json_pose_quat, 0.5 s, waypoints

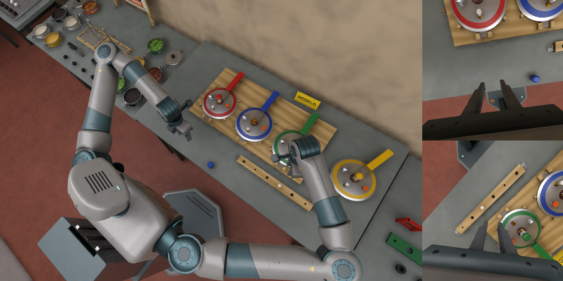R 542 -348 979, 1 0 -100, 80 60 1, 29. L 406 120 953, 1 0 -100, -1 -100 0, 44. Base. Camera 216 -345 1961, 22 32 -92, 61 -78 -12
{"right": {"position": [0.542, -0.348, 0.979], "rotation": [0.003, 0.448, 0.894, 0.002], "gripper": 0.029}, "left": {"position": [0.406, 0.120, 0.953], "rotation": [0.001, 1.000, -0.005, 0.005], "gripper": 0.044}, "base": [0.000, 0.000, 0.000]}

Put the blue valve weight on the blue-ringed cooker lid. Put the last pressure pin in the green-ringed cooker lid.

{"right": {"position": [0.488, -0.354, 0.930], "rotation": [-0.002, 0.447, 0.894, 0.001]}, "left": {"position": [0.380, -0.027, 0.923], "rotation": [0.006, 1.000, -0.005, 0.005]}}
